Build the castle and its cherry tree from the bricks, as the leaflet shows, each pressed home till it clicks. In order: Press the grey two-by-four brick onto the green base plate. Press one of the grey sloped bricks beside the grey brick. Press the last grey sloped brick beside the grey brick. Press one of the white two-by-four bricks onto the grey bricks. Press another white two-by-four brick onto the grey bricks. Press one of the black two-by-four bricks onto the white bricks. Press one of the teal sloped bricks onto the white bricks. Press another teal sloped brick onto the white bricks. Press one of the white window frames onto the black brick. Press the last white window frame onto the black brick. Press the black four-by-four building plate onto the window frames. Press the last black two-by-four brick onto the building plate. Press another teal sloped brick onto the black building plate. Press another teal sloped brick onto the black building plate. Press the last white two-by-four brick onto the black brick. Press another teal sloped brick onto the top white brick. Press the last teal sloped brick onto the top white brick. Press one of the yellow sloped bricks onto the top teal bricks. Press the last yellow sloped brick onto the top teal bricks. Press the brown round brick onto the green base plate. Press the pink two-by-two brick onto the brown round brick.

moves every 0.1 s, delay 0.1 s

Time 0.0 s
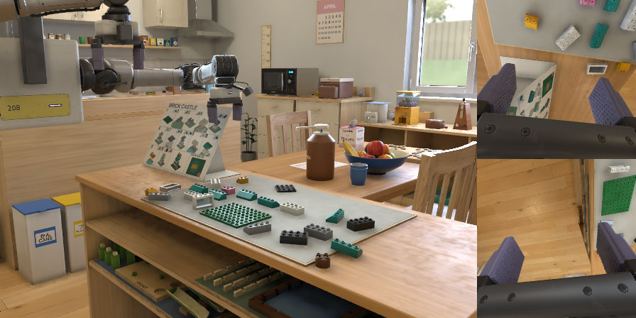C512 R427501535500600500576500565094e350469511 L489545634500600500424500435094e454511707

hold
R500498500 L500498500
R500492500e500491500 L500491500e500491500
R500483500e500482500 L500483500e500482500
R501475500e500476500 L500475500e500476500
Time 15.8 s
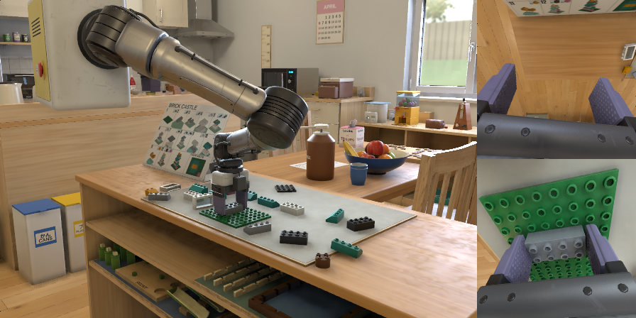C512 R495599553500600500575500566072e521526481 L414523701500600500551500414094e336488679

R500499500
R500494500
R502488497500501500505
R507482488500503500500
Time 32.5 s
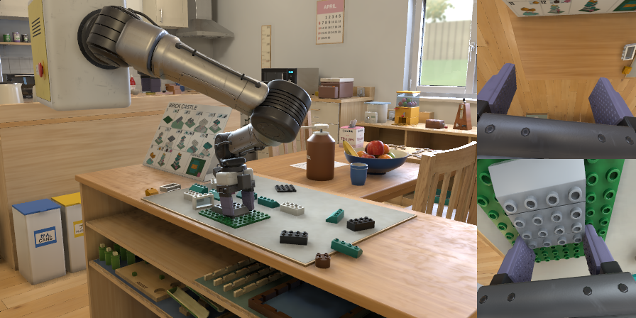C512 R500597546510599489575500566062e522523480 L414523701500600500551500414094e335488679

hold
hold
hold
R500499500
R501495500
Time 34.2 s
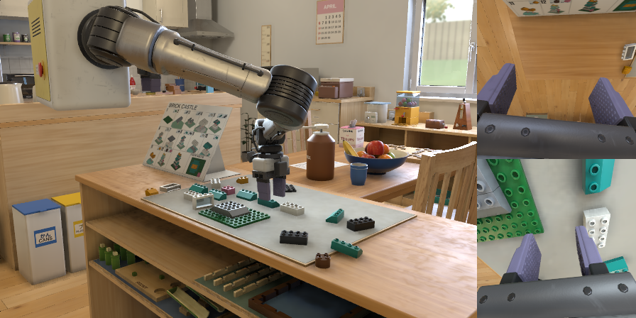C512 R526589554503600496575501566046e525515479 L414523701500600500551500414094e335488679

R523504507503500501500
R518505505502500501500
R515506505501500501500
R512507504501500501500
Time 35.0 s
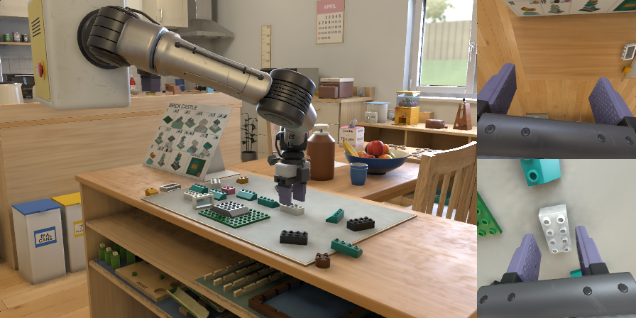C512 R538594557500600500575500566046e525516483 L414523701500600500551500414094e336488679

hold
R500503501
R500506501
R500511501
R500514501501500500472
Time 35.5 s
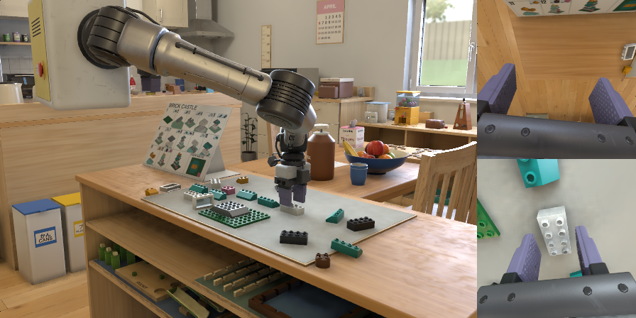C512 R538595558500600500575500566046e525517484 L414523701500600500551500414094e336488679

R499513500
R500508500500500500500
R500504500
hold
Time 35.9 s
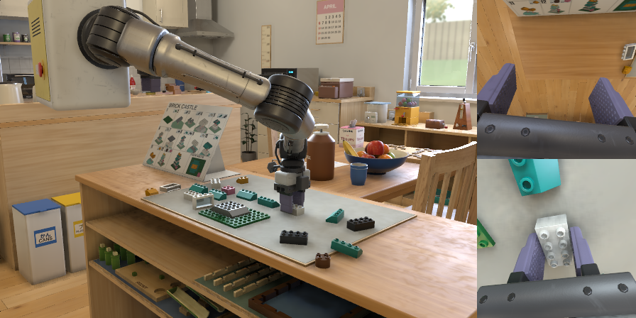C512 R538600558500600500575500566031e524519485 L414523701500600500551500414094e336488679

hold
R500501499
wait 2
R499494499
R497485499
R487473500e505485492
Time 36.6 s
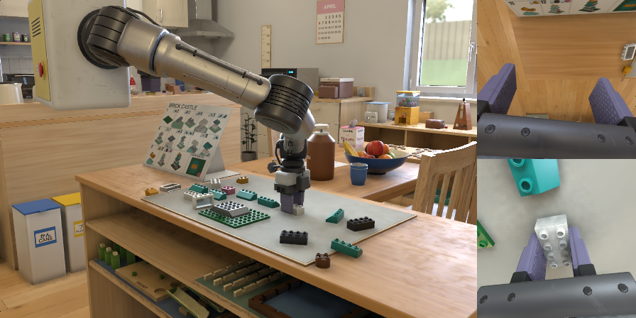C512 R538599558500600500575500566030e525519484 L414523701500600500551500414094e335488679

R475468499
R460472498
R450481497
R444490498
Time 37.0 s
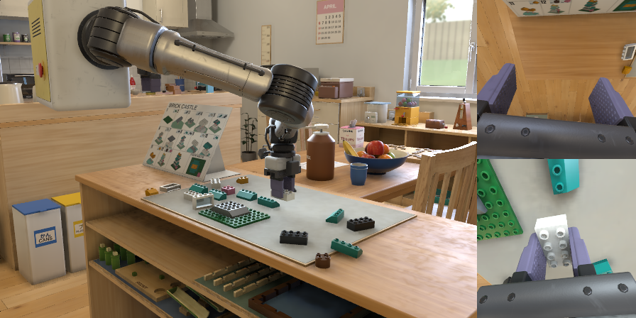C512 R529588557500600500575499566030e526514480 L414523701500600500551500414094e336488679

R444496498
R447502498
R453506498
R469510499
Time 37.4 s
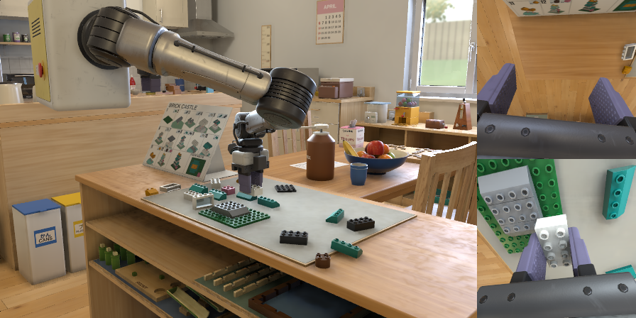C512 R506585556500600500575500566030e525517480 L414523701500600500551500414094e336488679

R484511500
R495508500
hold
hold
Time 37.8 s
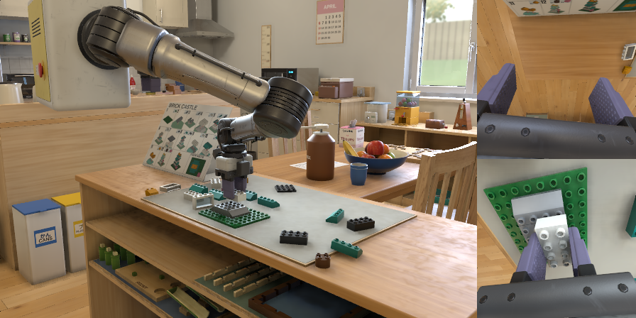C512 R497589556500600500575500566030e524521482 L414523701500600500551500414094e336488679

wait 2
R500504499
R500508499
R499509499
R500506500
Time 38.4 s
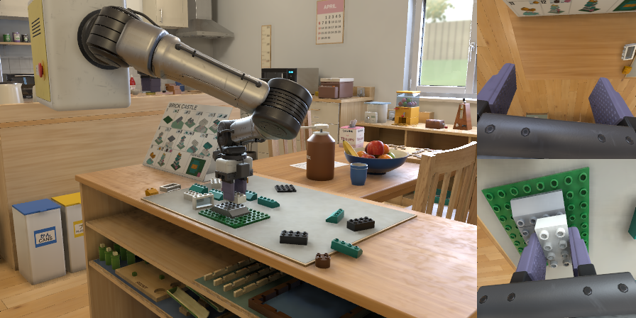C512 R497591556500600500575500566030e523522482 L414523701500600500551500414094e336488679

R500503500
R501502499
R500501500
R500501501
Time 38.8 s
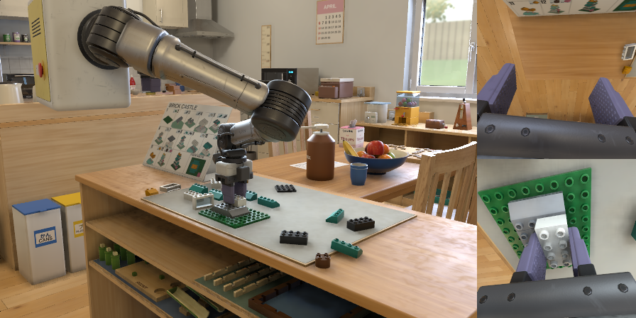C512 R497592556500600500575500566030e523522481 L414523701500600500551500414094e336488679

R499501501
R498501501
R498502500
R499502498
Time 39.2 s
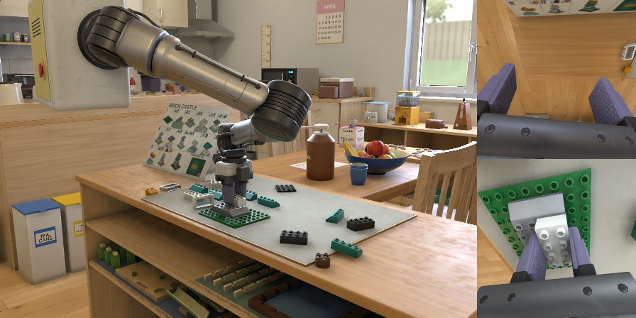C512 R497593556500600500575500566030e523523482 L414523701500600500551500414094e336488679

R499505498e500499500
R498509497
R498513497
R497516496499500501500
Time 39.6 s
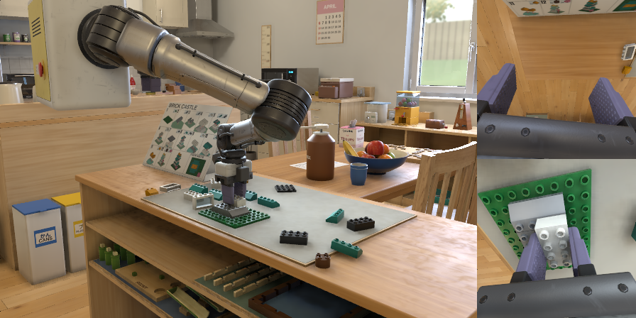C512 R497593556500600501575499566030e523522482 L414523701500600500551500414094e335488679

hold
hold
hold
R498507498
R500502499500500500511
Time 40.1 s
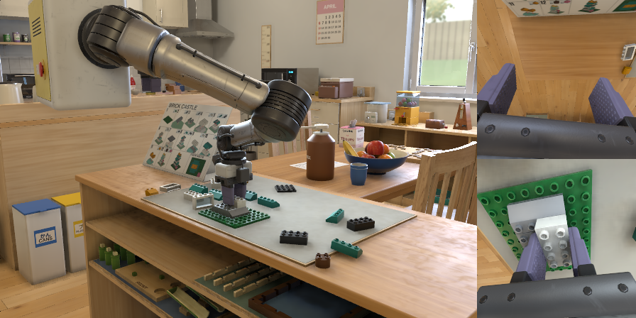C512 R497593556500600501575500566030e523523482 L414523701500600500551500414094e335488679

R500500500
hold
hold
hold
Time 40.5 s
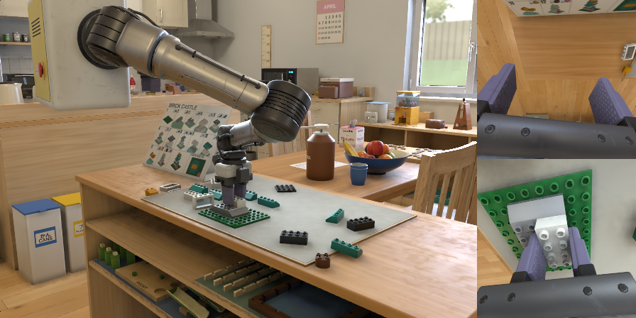C512 R497593556500600501575500566030e523522482 L414523701500600500551500414094e336488679

hold
R500499500
R499495501500501500500
R498489502500503500500
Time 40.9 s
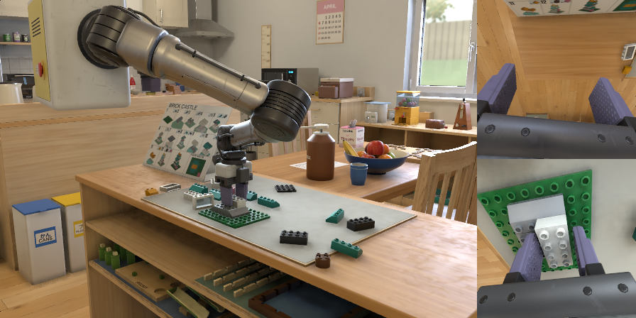C512 R497593556500600501575500566041e523522482 L414523701500600500551500414094e336488679

R494486506500513500500
R490487511500523500537
R483490517500530500500
R479491522500532500500
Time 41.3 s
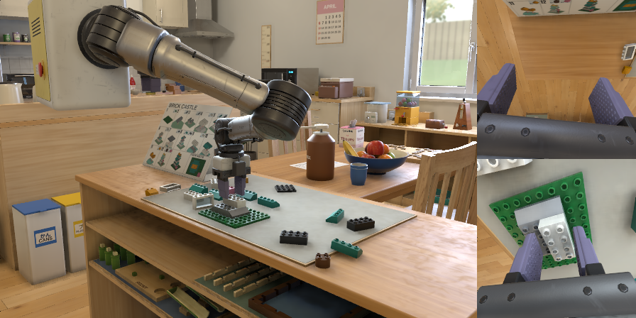C512 R495589558500600501585500552041e523523484 L414523700500600500551500414094e336488679

R475493525500533500500
R473496527500533500500e491519532
R471498528500534500500
R471499530500534500500
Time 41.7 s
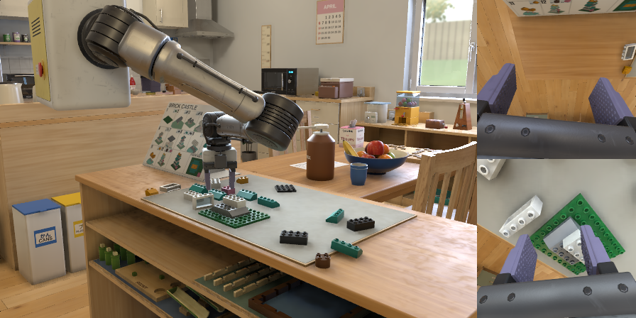C512 R485586568500600501600500509062e520530494 L414523701500600500551500414094e336488679

R471501529500533500500
R472503529500533500500
R473506527500533500500
R475509525500533500500
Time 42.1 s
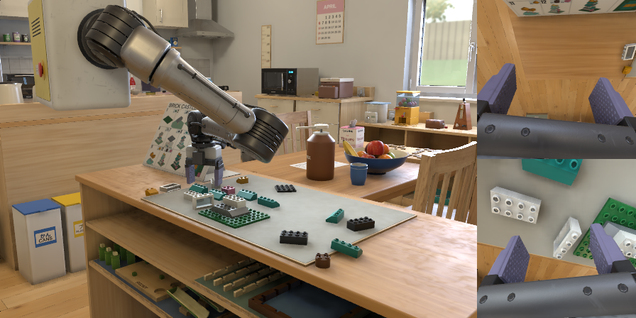C512 R473586580500600500593500462078e512540508 L414523701500600500551500414094e336488679

R480513520500528500500
R485516514500521500500
R492515507500512500500
R497512503
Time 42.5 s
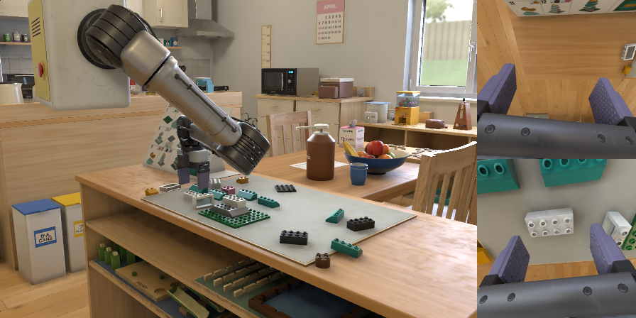C512 R465591588500600500571500429078e503549516 L414523701500600500551500414094e336488679

R500507501
hold
hold
hold
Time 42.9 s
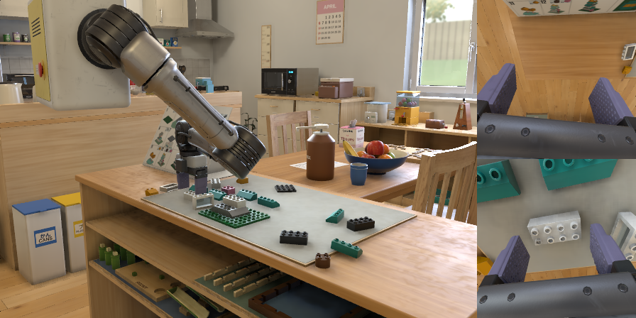C512 R464594589500600500568500426078e501550517 L414523701500600500551500414094e336488679

R500502500
R500506500
R500511499
R500514499500499500472
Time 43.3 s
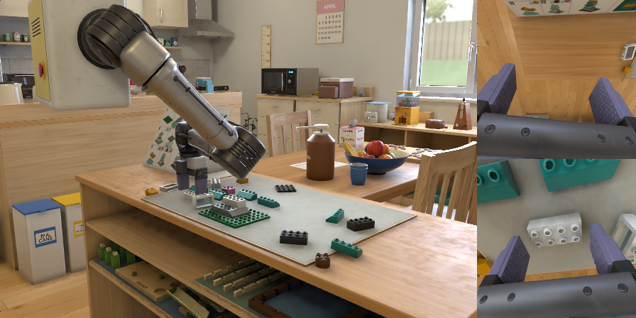C512 R464596589500600500568500426078e501550516 L414523701500600500551500414094e336488679

R500512500
R500508500
R500504500
hold
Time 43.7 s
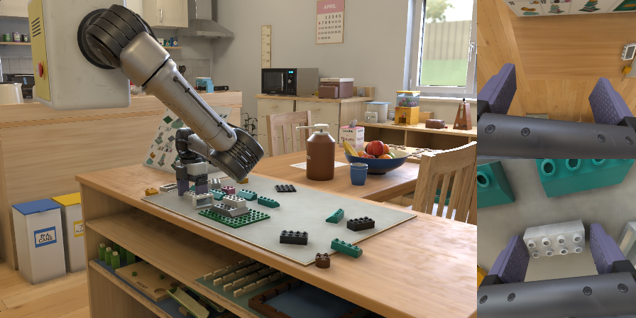C512 R464600589500600500568500427078e500552516 L414523701500600500551500414094e336488679

hold
hold
hold
hold
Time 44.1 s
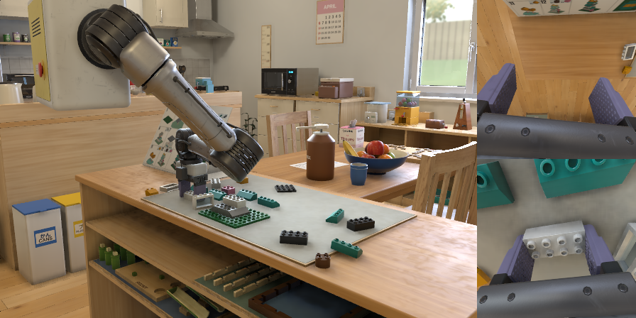C512 R464600589500600500568500427062e500552516 L414523701500600500551500414094e336488679

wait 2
R500493500
R501485498
R506474492500501500500
R513468483
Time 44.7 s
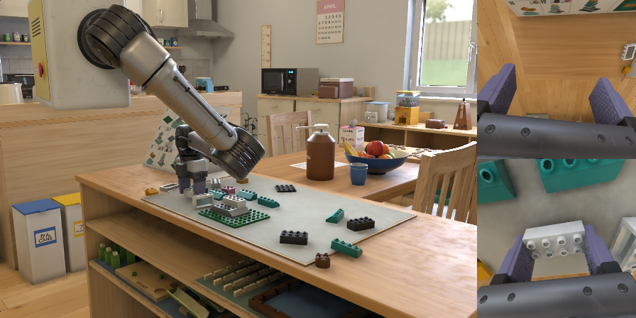C512 R464596589500600500568500427062e500551516 L414523701500600500551500414094e336488679

R520470471
R525477462500501500500
R528485457
R529490456
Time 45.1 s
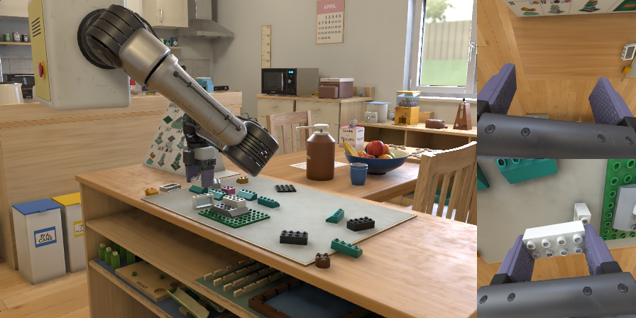C512 R473585576500600501567500426062e508546505 L414523701500600500551500414094e335488679

R530494456499501500500
R529498456
R527502458500501500500
R523506464500501500500e503483457
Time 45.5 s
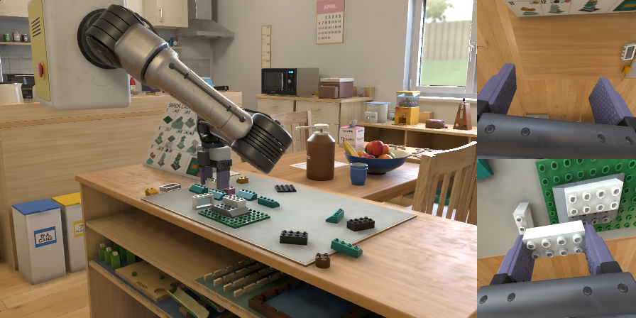C512 R485583558500600500566500425062e513540484 L414523701500600500551500414094e335488679

R515509477
R508510489
R502507497
R500503499
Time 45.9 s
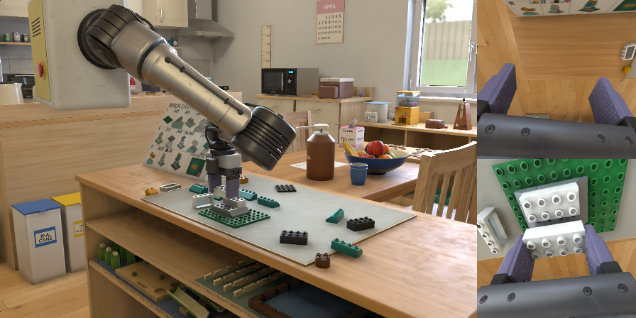C512 R490586550500600500566500425062e513535472 L414523701500600500551500414094e335488679

hold
hold
R499504500
R499508500
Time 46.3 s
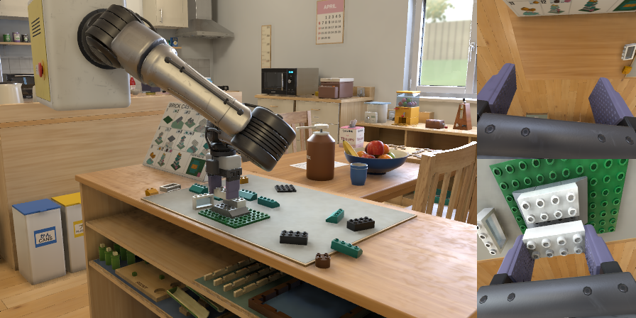C512 R490587550500600500566500425062e513535471 L414523701500600500551500414094e336488679

R499511500
R500512500
R501511500
R501508500
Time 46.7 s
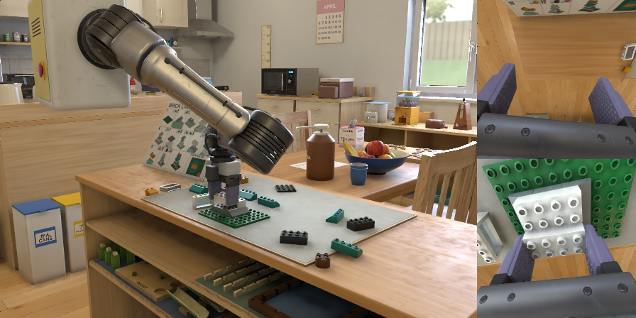C512 R490591549500600500566500425062e512537471 L414523701500600500551500414094e336488679

R500505500
R499502499
R500501499
R501500499
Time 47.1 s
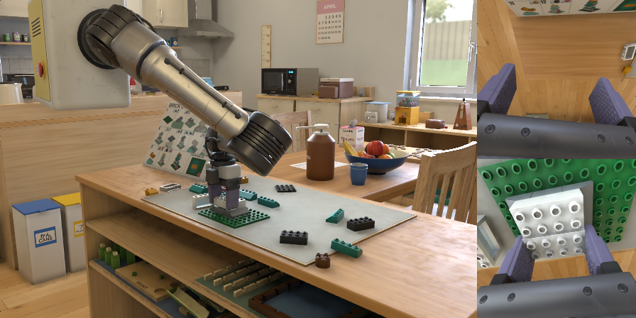C512 R490593549500600500566500425062e511538471 L414523701500600500551500414094e336488679

R502500500
R501500502
R499501502
R498501501
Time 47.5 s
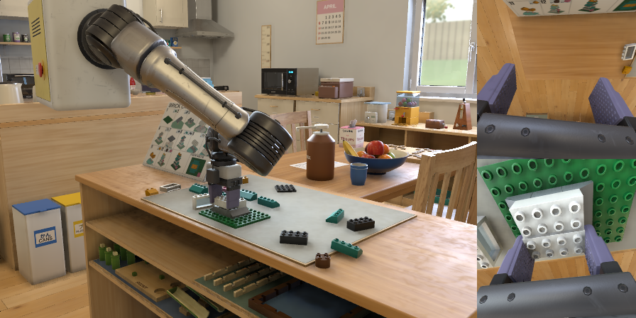C512 R490593550500600500566500425062e512537471 L414523701500600500551500414094e336488679

R498505498
R498509497499500501500
R497512496
R496515495
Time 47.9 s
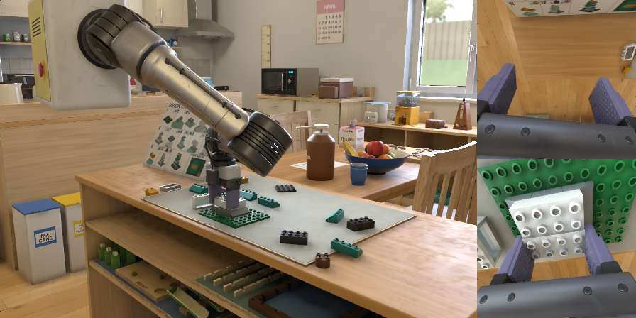C512 R490593550500600500566500425062e511538471 L414523701500600500551500414094e336488679

R496513495
hold
hold
R498507498499500501500
R500501500500500500511
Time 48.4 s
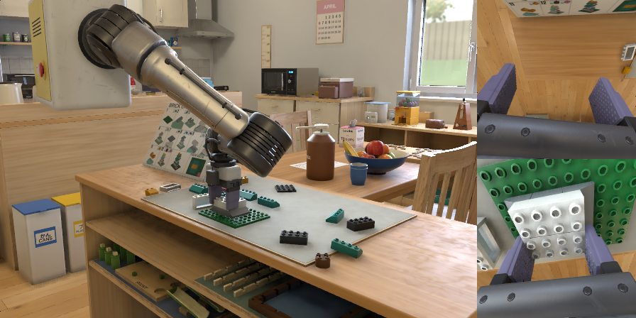C512 R490594550500600500566500425062e511538471 L414523701500600500551500414094e335488679

R500500500
hold
hold
R500499500
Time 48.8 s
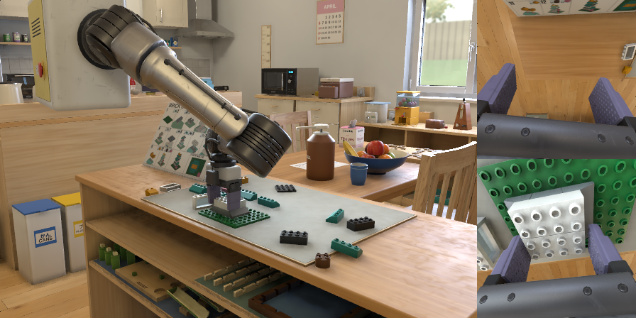C512 R490594550500600500566500425073e511538471 L414523701500600500551500414094e336488679

R500494500
R502489500
R506486499500501500500
R509486497500502500473
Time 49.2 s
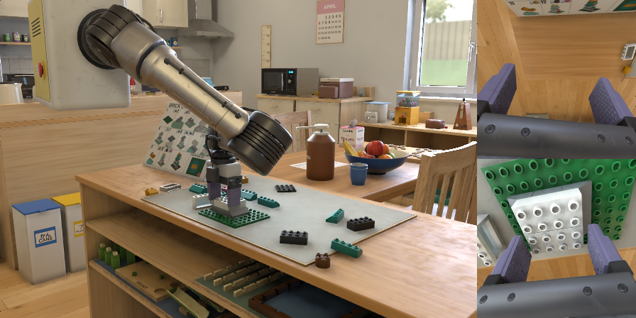C512 R491591550500600501566500425073e512537471 L414523701500600500551500414094e336488679

R513488496500502500500
R517491496500502500500
R523493494500503500500
R530494491500504500500
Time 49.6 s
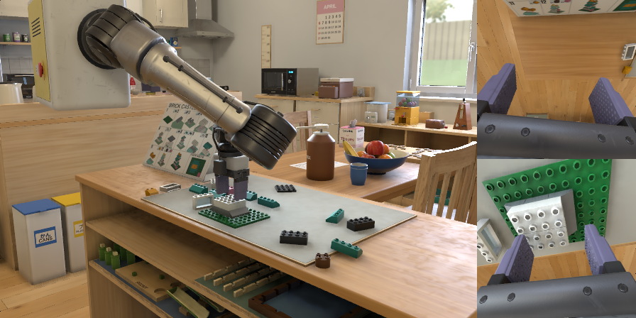C512 R497586548500600501563500422062e513534469 L414523701500600500551500414094e336488679

R541496488500504500500
R550497486500505500500
R555499485500505500500e505481486
R555501484500504500500
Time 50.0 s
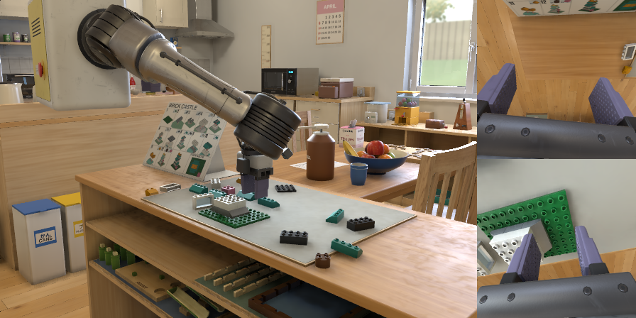C512 R514585543500600501558500419046e515528463 L414523701500600500551500414094e335488679

R555502485500504500500
R555503484500504500500
R555504485500505500500
R555505484500505500500
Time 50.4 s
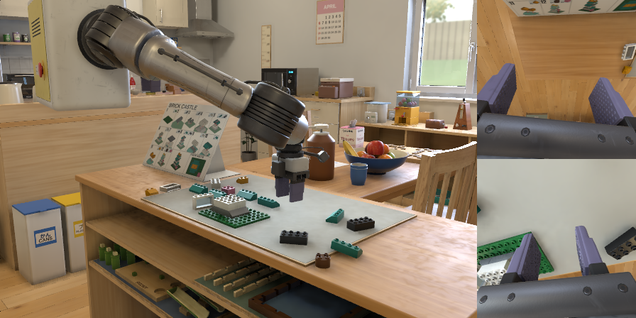C512 R537586537499600501553501415046e516522459 L414523701500600500551500414094e336488679

R555506485500504499500
R554507485500504499500
R551508486500504500500
R546508487499504500500
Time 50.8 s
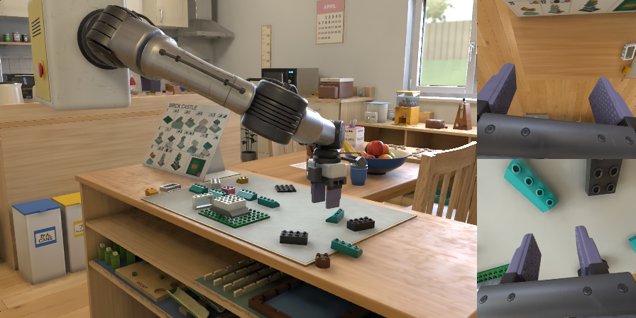C512 R559588530499600501548501412046e518521462 L414523701500600500551500414094e336488679

R537506491499504499500
R526506494500503499500
R519506495500502499500
R517506495500502500500
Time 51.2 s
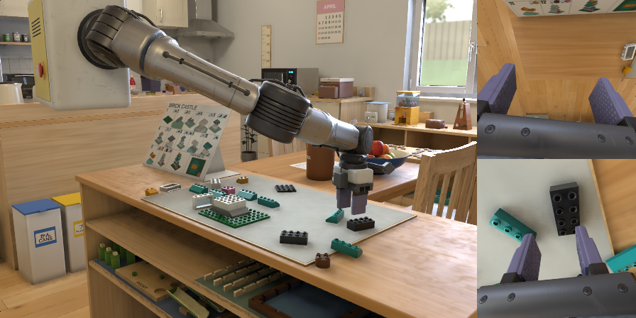C512 R573591526499600500543501410046e520522468 L414523701500600500551500414094e336488679

R514507497
R510508498
R505506498
hold
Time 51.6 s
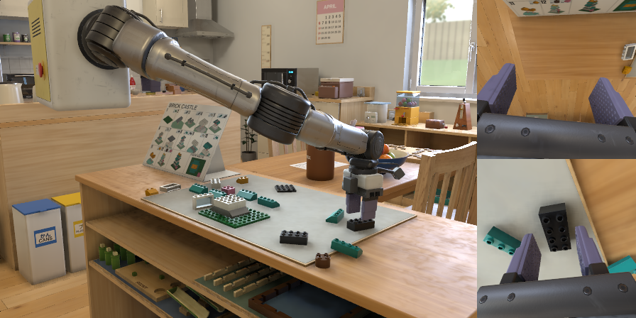C512 R578594525499600500542501409046e521523472 L414523701500600500551500414094e336488679

hold
hold
R500502501
R500506501
R500511501
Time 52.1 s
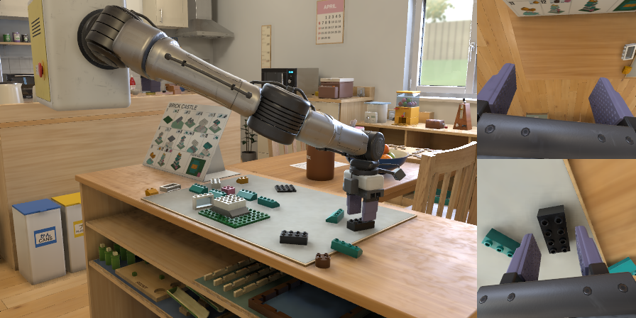C512 R579594525499600500542500409046e521523473 L414523701500600500551500414094e336488679

R500514500500500499472
R500512500
R499509500
hold
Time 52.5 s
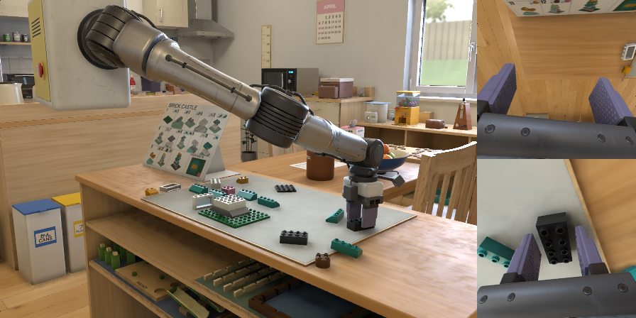C512 R579599525500600500542500409042e520525475 L414523701500600500551500414094e336488679

R500502500
hold
hold
R499494500
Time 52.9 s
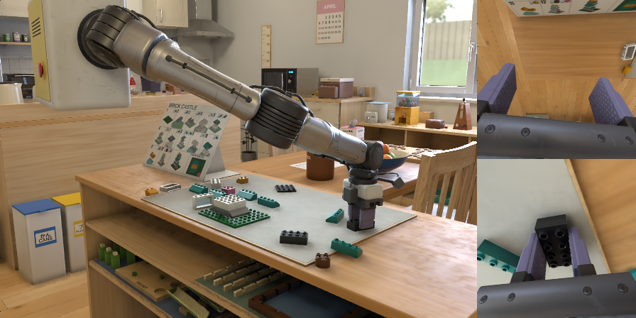C512 R579600525500600500542500409030e520525475 L414523701500600500551500414094e336488679

R496485501
R486474505500498500500
R473469509500496501500
R460472513500495501500
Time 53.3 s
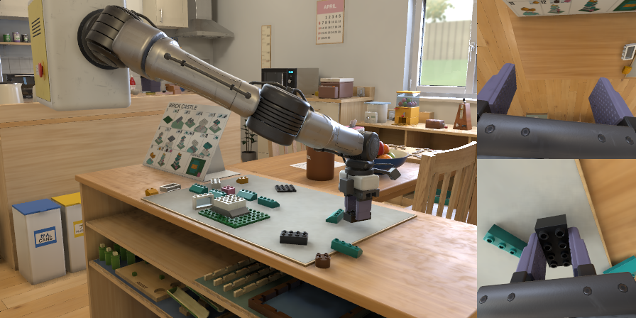C512 R575593527501600500544500410030e520523472 L414523701500600500551500414094e336488679

R452479516500494501500
R447485517500494500500
R446489518500495500500
R446492518500496501500
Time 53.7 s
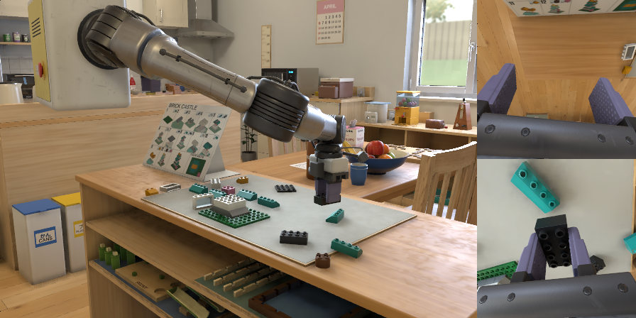C512 R555584533501600500551500414030e519520463 L414523701500600500551500414094e336488679

R446493518500495501500
R445495518500495501500
R444496518500495500500e500504505
R445497519500496500500e500507509
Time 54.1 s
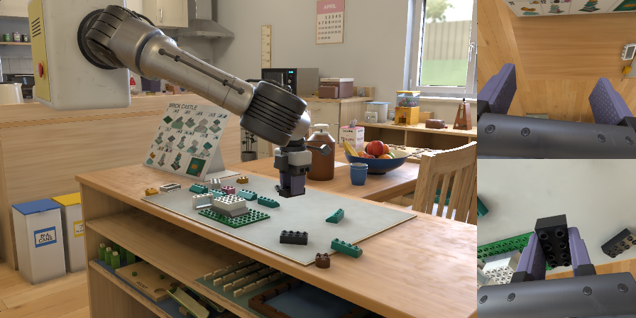C512 R533582540500600500556500417030e517522461 L414523701500600500551500414094e336488679

R446497519500496500500
R446500518500495501500
R446501518500495501500
R450503517500495501500
